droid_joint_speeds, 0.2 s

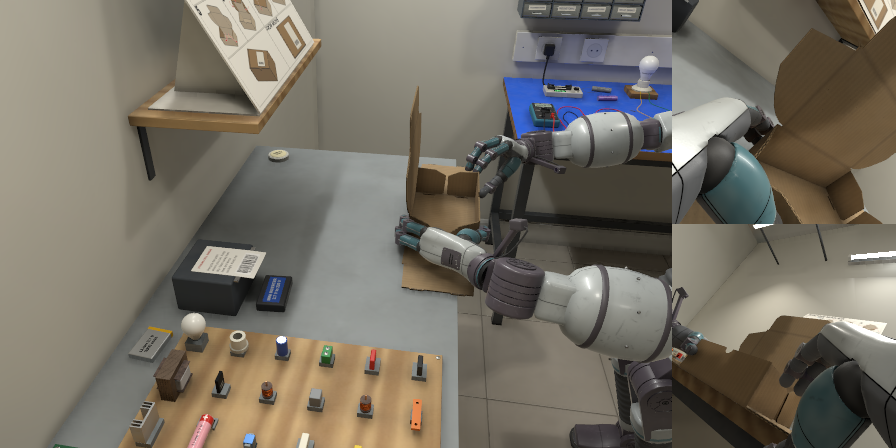R joints -7 26 1 108 136 -43 -112, 481 -189 821, 60 64 -48, 33 34 88, 70, tips 22 13 153, 30 103 155, 6 104 154. L joints 10 13 -1 106 82 -52 11, 569 69 843, -2 -97 -24, -100 2 1, 119, tips 19 18 148, 30 -140 145, 6 -141 149. Torso joints 513. Base. Camera 626 1035 1467, 14 -82 -55, -99 -17 -1

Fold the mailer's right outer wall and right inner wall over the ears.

[0.00, 0.00, 0.00, 0.01, -0.01, 0.01, 0.01, 0.41, 0.000, 0.000, 0.000, 0.000, 0.000, 0.000, 0.000, 0.000, 0.000, 0.00, 0.00, 0.00, 0.00, 0.00, 0.00, 0.00, 0.00, 0.000, 0.000, 0.000, 0.000, 0.000, 0.000, 0.000, 0.000, 0.000, 0.000, 0.000, 0.000, 0.00]
